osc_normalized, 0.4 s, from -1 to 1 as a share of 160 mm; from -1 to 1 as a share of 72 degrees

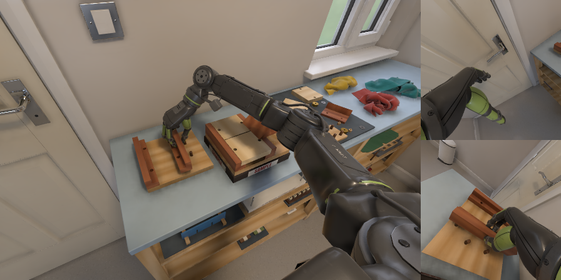R 555 -150 73, 0 5 -100, 2 100 5, 12, tips 16 33 124, 25 61 125, 4 60 125, -10 43 56, -22 42 51. L 478 329 318, 0 0 -100, -100 0 0, 96, tips 15 12 123, 21 -106 124, 4 -106 125, -13 -107 122, -28 -104 102. Base. Camera 92 -36 513, 65 -33 -68, -45 -89 0

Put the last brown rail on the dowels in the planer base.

[-0.002, 0.005, -0.055, 0.000, 0.000, 0.000, 1.00, 0.000, 0.000, 0.000, 0.000, 0.000, 0.000, 0.000, 0.000, 0.000, 0.000, 0.000, 0.000, 0.000, 0.000, 0.000, -0.004, 0.001, 0.001, 0.000, 0.000, 0.000, -1.00, 0.000, 0.000, 0.000, 0.000, 0.000, 0.000, 0.000, 0.000, 0.000, 0.000, 0.000, 0.000, 0.000, 0.000, 0.000, 0.000, 0.000, 0.000]
